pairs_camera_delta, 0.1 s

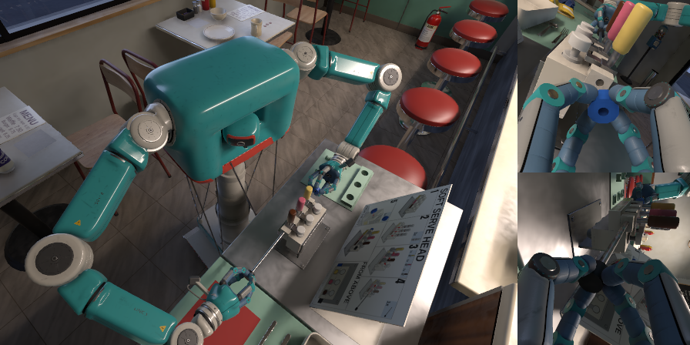R -28 266 704, 59 -37 72, 72 -18 -67, 13, tips 0 -18 122, 7 0 117, 0 8 117, -20 0 122. L 190 55 893, -63 59 -51, -16 -73 -66, 18, tips 0 15 122, 16 0 121, 0 -16 121, -16 0 121. Base. Camera 1699, 4 -62 -79

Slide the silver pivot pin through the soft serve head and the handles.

R: position x=+16 y=-16 z=+13 rotation rx=+0.1 ry=+0.0 rz=+0.0 grip=-13 thumb thumb_x=-1 thumb_y=+26 thumb_z=-18 index index_x=-13 index_y=-7 index_z=-10 middle middle_x=-6 middle_y=-13 middle_z=-9 ring ring_x=+36 ring_y=-6 ring_z=-29 | L: position x=+0 y=+0 z=+0 grip=-15 thumb thumb_x=+0 thumb_y=-17 thumb_z=-10 index index_x=-23 index_y=+1 index_z=-14 middle middle_x=+0 middle_y=+25 middle_z=-15 ring ring_x=+24 ring_y=+1 ring_z=-14 | base forward=+0 left=+0 turn_left=+0.0
